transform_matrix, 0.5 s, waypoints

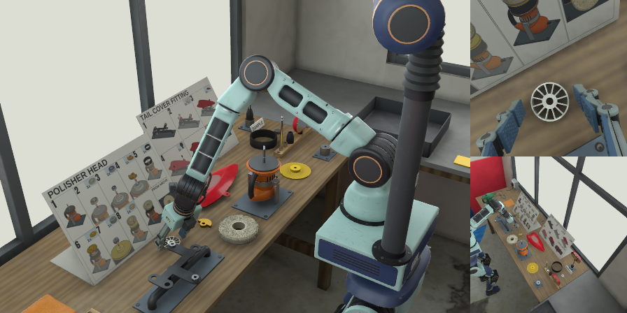R 576 165 30, 42 -11 -90, -24 -97 1, 76. Base. Camera -334 1126 1093, 49 -71 -51, -83 -56 -1
matrix: 0.873 -0.239 0.424 0.576 -0.213 -0.971 -0.110 0.165 0.438 0.006 -0.899 0.030; gripper: 0.076
base: 0.000 0.000 0.000

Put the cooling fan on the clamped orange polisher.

matrix: 0.871 -0.238 0.429 0.578 -0.209 -0.971 -0.115 0.163 0.444 0.011 -0.896 0.027
